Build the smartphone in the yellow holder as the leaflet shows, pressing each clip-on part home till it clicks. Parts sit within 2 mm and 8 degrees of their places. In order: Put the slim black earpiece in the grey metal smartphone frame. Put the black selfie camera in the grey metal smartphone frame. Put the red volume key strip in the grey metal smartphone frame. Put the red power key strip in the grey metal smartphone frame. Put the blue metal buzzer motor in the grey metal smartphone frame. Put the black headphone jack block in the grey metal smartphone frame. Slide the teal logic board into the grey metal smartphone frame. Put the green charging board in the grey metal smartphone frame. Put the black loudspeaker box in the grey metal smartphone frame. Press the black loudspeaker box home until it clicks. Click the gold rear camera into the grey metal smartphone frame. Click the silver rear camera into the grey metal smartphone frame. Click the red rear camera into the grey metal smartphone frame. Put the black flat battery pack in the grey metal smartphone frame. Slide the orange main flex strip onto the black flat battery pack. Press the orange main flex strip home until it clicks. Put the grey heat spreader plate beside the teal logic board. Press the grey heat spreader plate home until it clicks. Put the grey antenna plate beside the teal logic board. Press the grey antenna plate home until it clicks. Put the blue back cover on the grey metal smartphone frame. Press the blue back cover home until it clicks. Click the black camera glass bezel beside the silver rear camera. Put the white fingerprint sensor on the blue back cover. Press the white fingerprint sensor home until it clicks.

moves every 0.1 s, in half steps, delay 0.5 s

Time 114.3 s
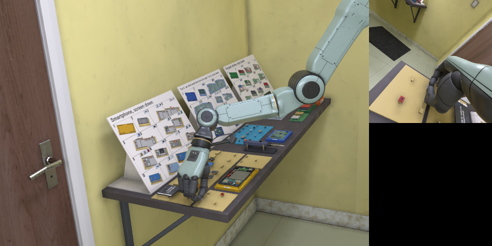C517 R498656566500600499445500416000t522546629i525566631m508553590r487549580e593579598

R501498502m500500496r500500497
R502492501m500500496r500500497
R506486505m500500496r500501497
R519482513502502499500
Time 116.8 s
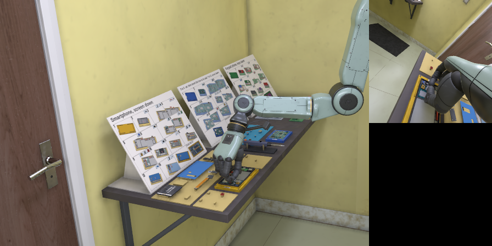C517 R528653590500600500436500423000t522546628i525565631m508553577r487551569e628593603

hold
R500502500
hold
hold
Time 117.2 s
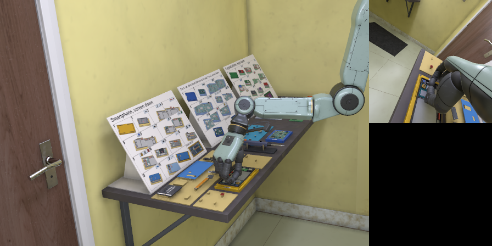C517 R528655590500600500433500426000t522546628i525565631m508553577r487551569e629593603

hold
R502504499
R502508499
R502510501
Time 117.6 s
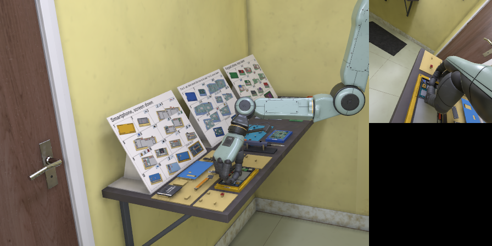C517 R528655590500600500432500427000t522546628i525565631m508553577r487551569e629593603

R502514501
R502516499
R504518501
R504518501
hold
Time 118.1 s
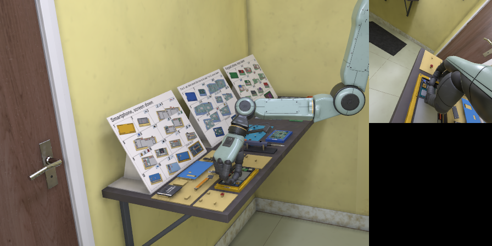C517 R528655590500600500432500427000t522545628i525565630m508553577r487551569e629593603

R502512499
R502506499
R500502500
R500500500
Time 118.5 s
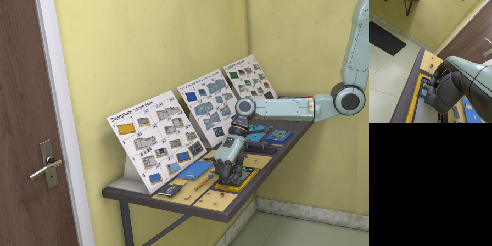C517 R528656590500600499432499427000t522545627i525566629m508553577r487551569e629593603

hold
hold
Rt500503499i500497499
Rt500501500i500499500
Rt500499500i500501500
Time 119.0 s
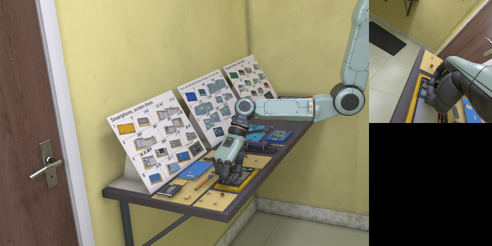C517 R528656590500600500432500427000t522545628i525565630m508553577r487551569e629593603

hold
Rt500498500i500502500
hold
Rt500498500i500502500
Ri500502501
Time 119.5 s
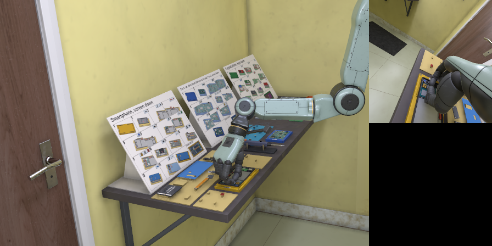C517 R528656590500600500432500427000t522545628i525565630m508553577r487551569e629593603

hold
hold
R500490500i499502500
R496480495i499503500
R487474479500496500500m500499504r500499504
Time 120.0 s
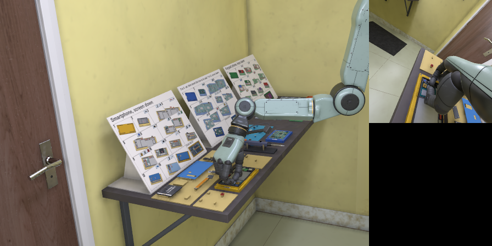C517 R528656590500600500432500427000t522543628i525567630m508553577r487551569e629593603

R476474461500490500500m500500507r500499506
R465480446500486500500m500500507r500499507
R461490439500484500500m500500507r500499506
R464498444500486500500r500499504
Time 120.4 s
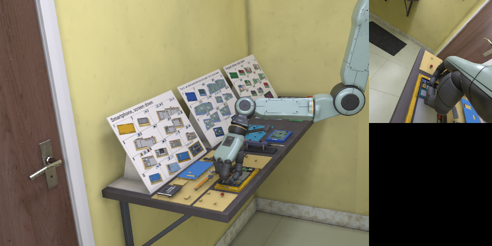C517 R528654590500600500432500427000t522543628i525569630m508553577r487551569e629593603

R474502454500488500500r500499503
R482506468498492501500m500500502
R490508482498496501500
R496504493
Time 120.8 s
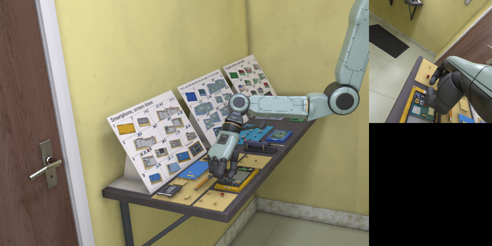C517 R522650580500600500438500421000t522542628i525571630m508553585r487549576e624592602

R498502499
hold
hold
R502510499
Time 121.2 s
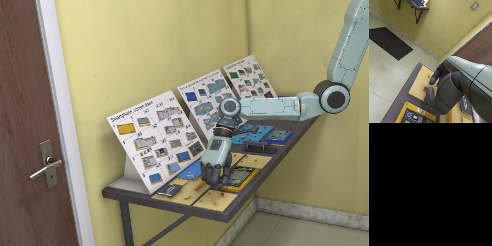C517 R516651571501600500444501417000t522542628i525571630m508552589r487548579e615589600

R502520499500498500500
R500520500
R498514501
R500510500
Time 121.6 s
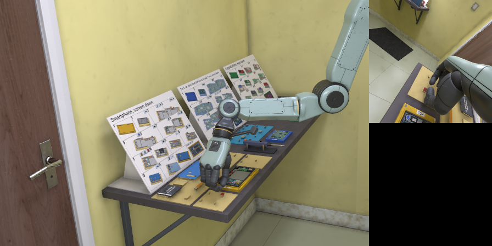C517 R516651571501600500445500417000t522542628i525571630m508552590r487548580e614589600

R500506500
hold
R500502500
Rt500501500i500499500
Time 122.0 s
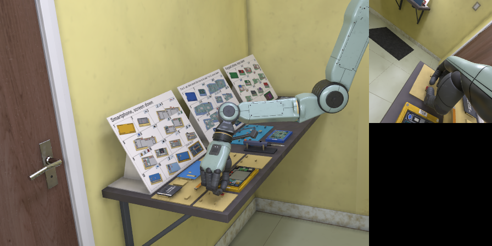C517 R516655571501600500445500416000t522542628i525571630m508552590r487548580e613589600

Rt500504500i500496500
hold
Rt500504500i500495500
Rt500503500i501495500
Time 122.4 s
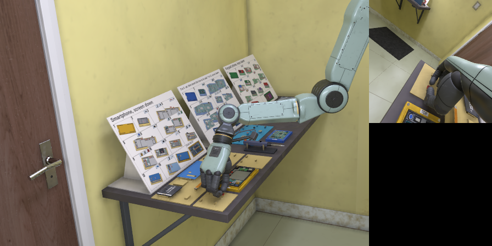C517 R516656571501600500445500416000t522542628i525571630m508552590r487548580e613589600

Rt500499500i500499500
Rt501502498i501498498m500500497r500500498
Rt501503498m500499496r500500496
Rt500504498i500497498
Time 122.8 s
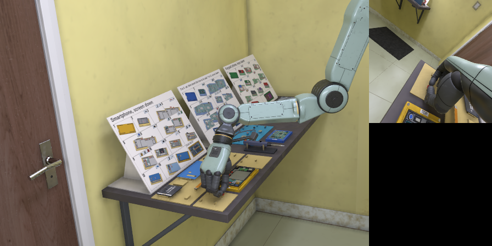C517 R516656571501600500445500416000t522546628i525567630m508552590r487548580e613589600

Rm500500496r500500496
Rm500500496r500500497
Rm500500496r500500497
Rm500500496r500501497
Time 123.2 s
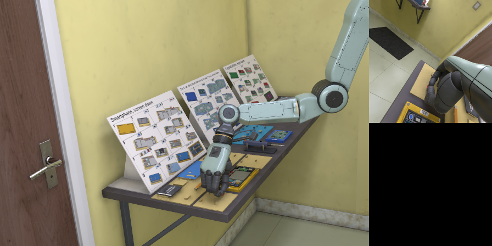C517 R516656571501600500445500416000t522546628i525566630m508552588r487548578e613589600

R500498500m500500496r500501497
R501492502
R504484507m500501498r500501498
R511480524500502500500
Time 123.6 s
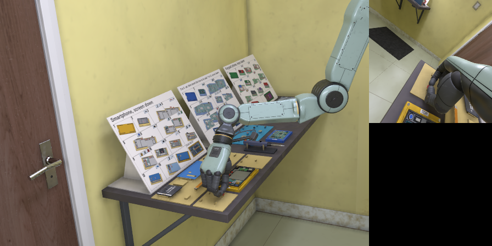C517 R516656571501600500445500416000t522546628i525566630m508552583r487548573e613589600

R518482545500504500500
R524488560500504500500m500501499r499501499
R528492567500504500500
R527500561500504500500
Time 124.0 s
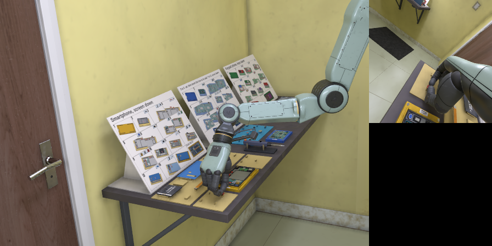C517 R516655571500600500445500416000t522546628i525566630m508552578r487549570e613589600

R519506549
R512510532501502498500
R506510519
R503506510
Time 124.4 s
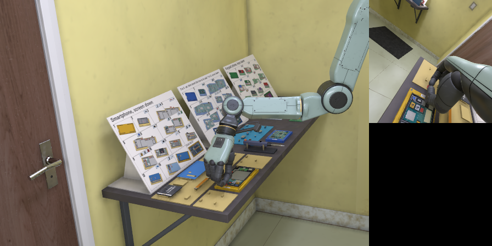C517 R520651581500600500443500418000t522546628i525566630m508554577r486551569e618590602

hold
hold
hold
R500504500
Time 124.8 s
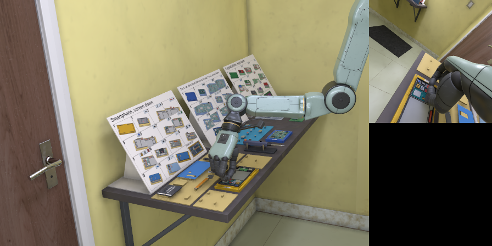C517 R524653591500600500441500419000t522546628i525566630m508554577r486551568e622591604

R502508499500496500500
R502508499
R500506500501496502500
hold
R500502500
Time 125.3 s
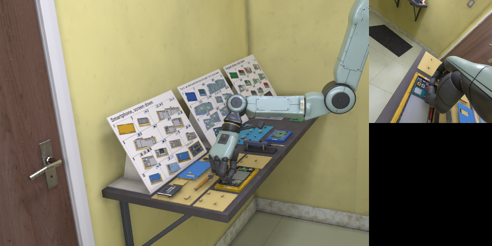C517 R524653592501600500441500419000t522546628i525566630m508554577r486551568e622591604

hold
hold
hold
R500504500
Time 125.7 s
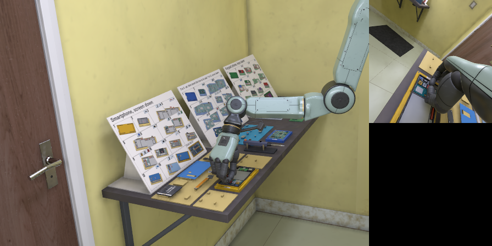C517 R525655592500600500444500417000t522546628i525566630m508554577r486551568e622591604

R500508500
R502510499
R502514501
R502516501
R502518501
hold
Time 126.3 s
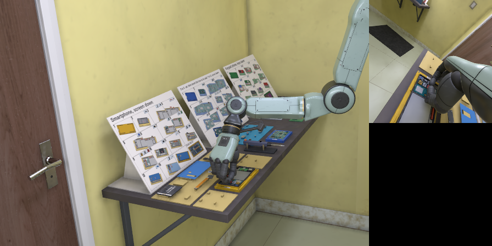C517 R525655592500600500444500417000t522546628i525566630m508554577r486551568e622591604

hold
R502510499
R502504499
R500502500
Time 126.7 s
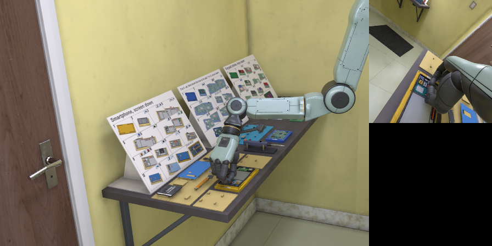C517 R525656592499600500444500417000t522546627i525566629m508554577r486551568e622591605

R500500500
hold
hold
Rt501503499
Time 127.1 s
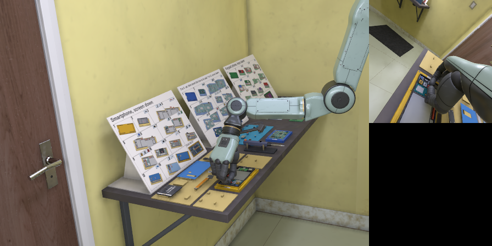C517 R525656592500600500444500417000t522546627i525566629m508554577r486551568e622591605

Rt500501500i500499500
Rt500499500i500501500
hold
Rt500498500i500502500
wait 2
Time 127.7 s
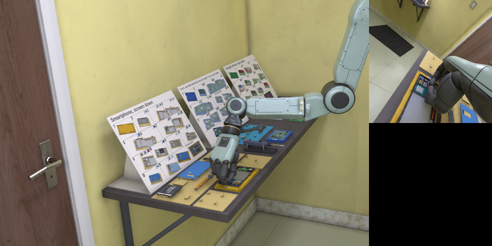C517 R525656592500600500444500417000t522546628i525566630m508554577r486551568e622591604

Rt500499500i499502501
hold
hold
R500486500i499502501
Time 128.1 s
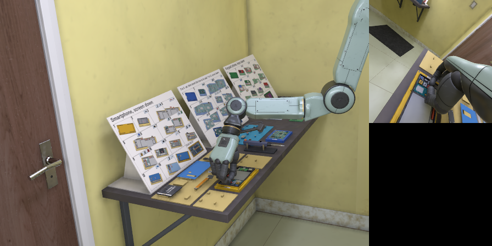C517 R525656592500600500444500417000t522545628i525567629m508554577r486551568e622591604

R500470500
R500464500i500501500m500499504r500499504
R500466500m500499508r500499506
R500470500m500498509r501499506
R498478501m499500507r501499506
R500490500m500499504r500499505
